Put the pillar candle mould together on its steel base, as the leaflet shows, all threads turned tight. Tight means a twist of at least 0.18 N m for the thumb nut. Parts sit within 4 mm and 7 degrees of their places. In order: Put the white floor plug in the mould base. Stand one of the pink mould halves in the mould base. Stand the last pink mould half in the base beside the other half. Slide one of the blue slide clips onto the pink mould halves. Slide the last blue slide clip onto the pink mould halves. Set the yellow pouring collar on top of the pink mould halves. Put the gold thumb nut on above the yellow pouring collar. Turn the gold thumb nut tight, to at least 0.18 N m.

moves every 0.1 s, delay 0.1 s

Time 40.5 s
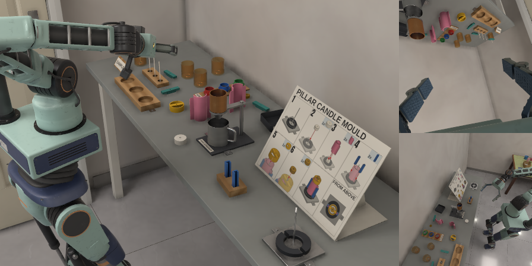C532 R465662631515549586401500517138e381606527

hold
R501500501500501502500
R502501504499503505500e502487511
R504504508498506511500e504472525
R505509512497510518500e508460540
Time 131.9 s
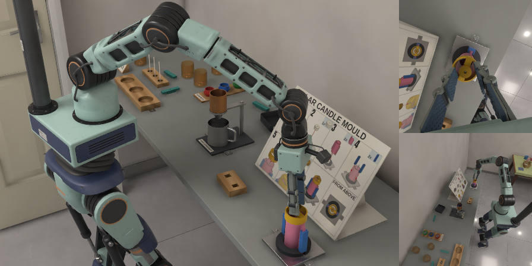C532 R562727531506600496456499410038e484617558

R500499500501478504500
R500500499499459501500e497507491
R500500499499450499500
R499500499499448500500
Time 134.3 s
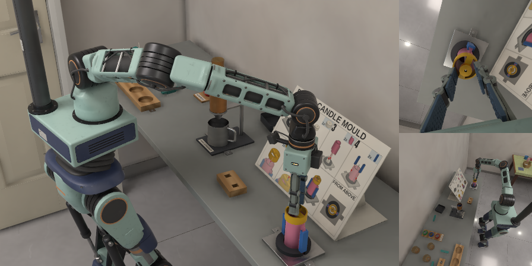C532 R562728531500600500543500590038e478632542

hold
hold
hold
hold
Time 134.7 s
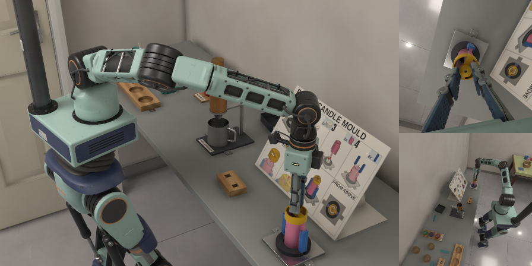C532 R562728531499600500543500590025e479633542

hold
R500501500
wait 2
R500501500500522500500e500499501
R500501500500544500500
R500501501500552501500
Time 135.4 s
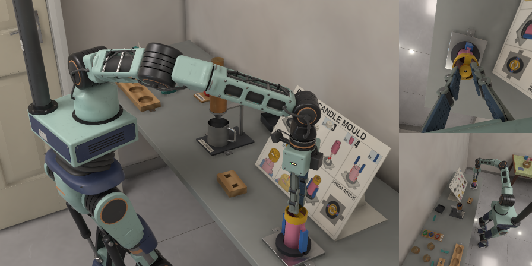C532 R562728531499600500562500579025e479633543

R500501501501553501500e503494506
R500501501501553500500
R500501501501553500500
R500501501501552501500
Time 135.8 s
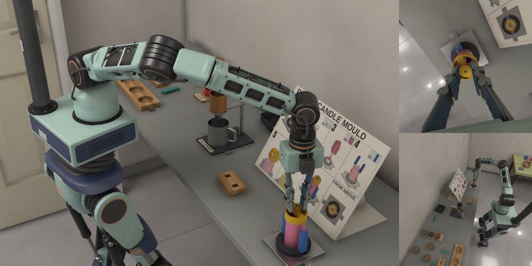C532 R562728531500600501599500512025e480629545

R500501501501552501500e503495506
R500502501500552501500
R500502501501553501500
R500502501501552501500
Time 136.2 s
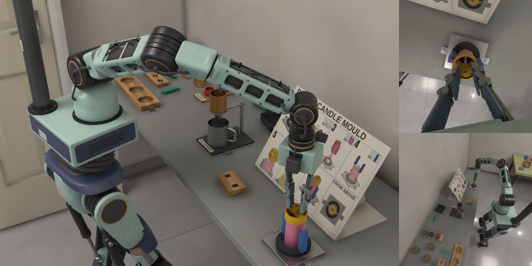C532 R562728531501600501572500430025e482625550

R500502502501552501500
R500502502501553501500e504494509
R500502502501552501500
R500502502502552500500
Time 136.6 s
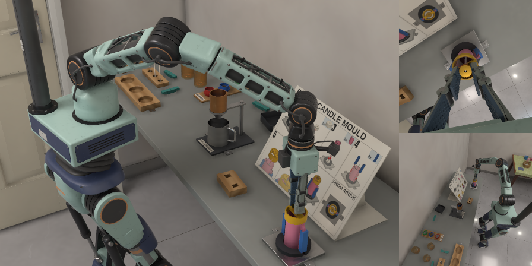C532 R562728531501600500512500401025e483622553

R500502502502553500500
R500502502502552501500
R500502502501553501500e506498510
R500502502501553500500
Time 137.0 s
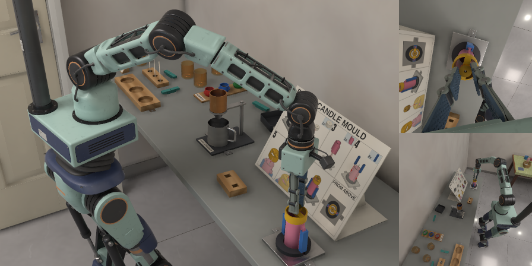C532 R562728531501600499438500421025e486620558

R500502502501552500500
R500502502501552500500
R500503502501552500500
R500503502501553500500
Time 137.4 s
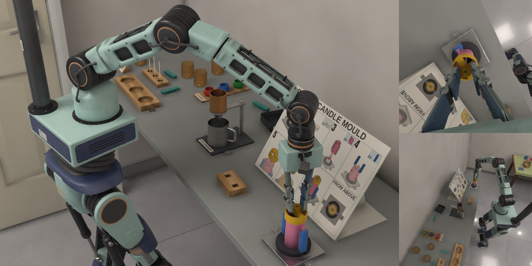C532 R562728531501600498401501488025e489618563

R500503502501552500500e507501509
R500503502501552501500
R500503502501552501500
R500503502501553501500
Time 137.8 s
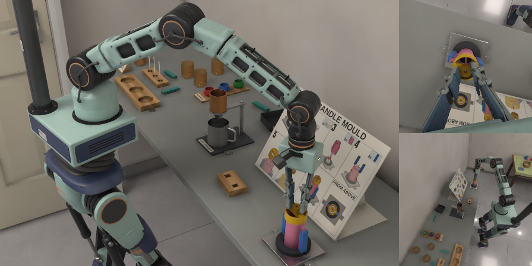C532 R562728531500600498421501561025e492618568

R500503501501553501500
R500503501501552501500
R499503501501552500500e506503508
R499503501501553500500
